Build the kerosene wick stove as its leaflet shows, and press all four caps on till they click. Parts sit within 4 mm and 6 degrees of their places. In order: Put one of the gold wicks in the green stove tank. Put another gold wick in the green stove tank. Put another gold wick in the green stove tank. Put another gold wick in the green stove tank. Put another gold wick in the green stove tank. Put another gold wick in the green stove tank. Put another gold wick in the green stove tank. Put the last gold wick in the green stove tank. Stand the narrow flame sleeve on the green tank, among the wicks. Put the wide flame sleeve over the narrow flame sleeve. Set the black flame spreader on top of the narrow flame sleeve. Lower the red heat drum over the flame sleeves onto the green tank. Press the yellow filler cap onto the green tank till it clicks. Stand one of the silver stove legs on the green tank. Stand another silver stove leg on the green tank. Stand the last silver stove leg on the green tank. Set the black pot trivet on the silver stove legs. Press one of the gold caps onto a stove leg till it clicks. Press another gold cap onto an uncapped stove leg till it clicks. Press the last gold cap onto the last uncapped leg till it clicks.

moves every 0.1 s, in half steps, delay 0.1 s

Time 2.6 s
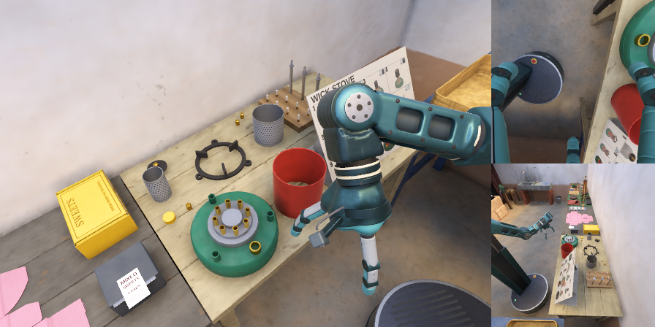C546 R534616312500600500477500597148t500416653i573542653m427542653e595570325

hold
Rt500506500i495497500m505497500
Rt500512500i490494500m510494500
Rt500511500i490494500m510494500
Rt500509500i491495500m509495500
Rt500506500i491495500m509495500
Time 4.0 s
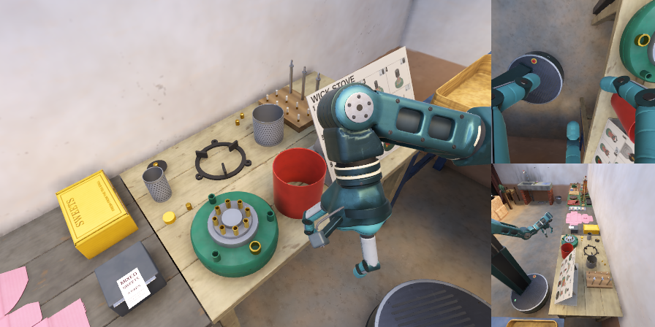C546 R534616312500600500477500597078t500447653i538522653m462522653e595570325

Rt500509500i489494500m511494500
Rt500512500i489493500m511493500
Rt500512500i489493500m511493500
Rt500513499i489494499m511494499
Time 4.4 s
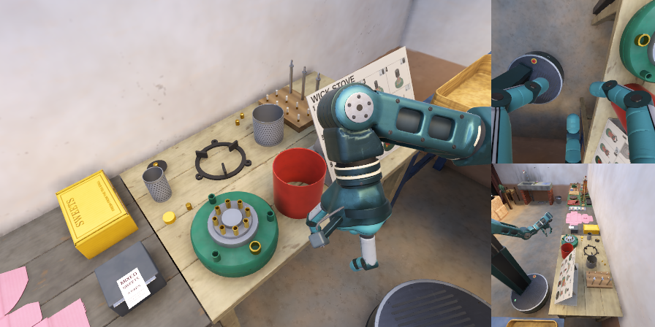C546 R534616312500600500477500597049t500460653i525515653m475515653e595570325

Rt500513499i494497499m506497499
Rt500513500i496497500m504497500
Rt500512500
Rt500504498i491495496m509495496
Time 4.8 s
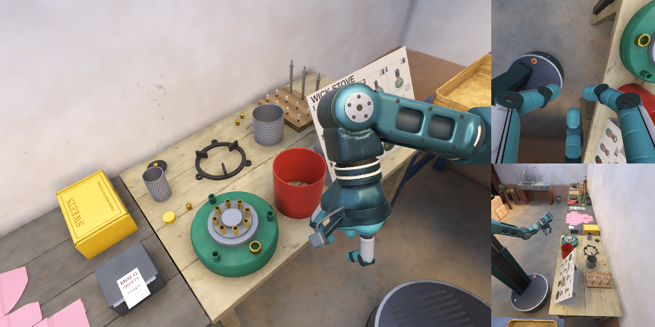C546 R534616312500600500477500597028t500476653i519511653m481511653e595570325

Rt500518491i475485484m525485484
Rt500504499i496497498m504497498
Rt500513496i489494494m511494494
Rt500492505i511506506m489506506
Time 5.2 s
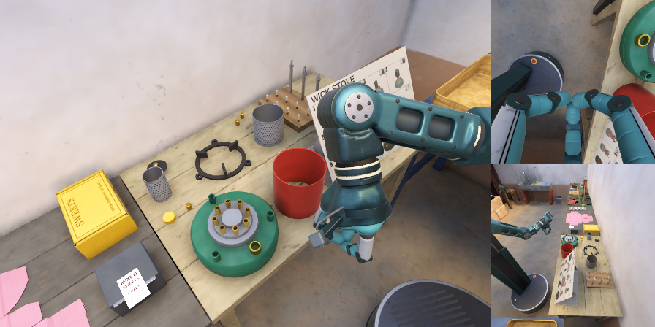C546 R534616312500600500477500597003t500487649i507504647m493504647e595570325

Rt500493504
hold
Ri505503502m495503502 B500500502
B502500508
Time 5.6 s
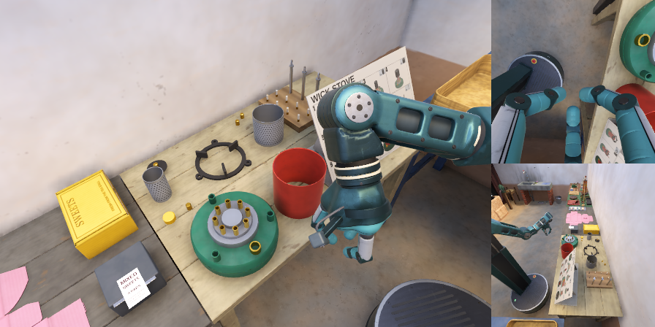C546 R534616311500600500477500597022t500480653i517510652m483510652e595570325

B504500517
B505500525
R500500500 B507500533
B508500541
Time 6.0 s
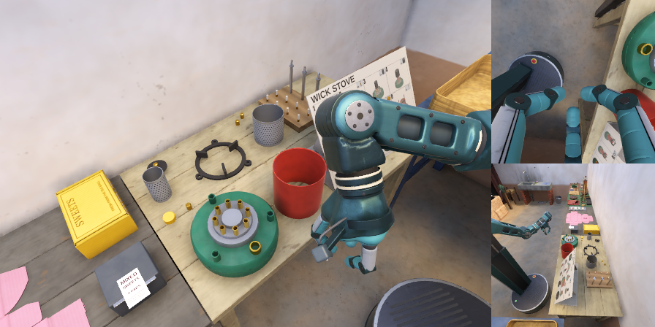C546 R533616305500600500470500596024t500480653i517510652m483510652e593570322

R499500498 B510500548
B511501554
B513501560
R500500500 B514501565
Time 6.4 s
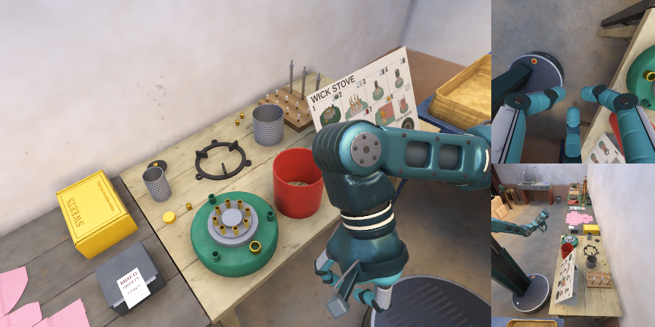C546 R533616289500600500455500590024t500480653i517510652m483510652e589570316

B515501570
B515501575
B516501578
R502500498 B517501580
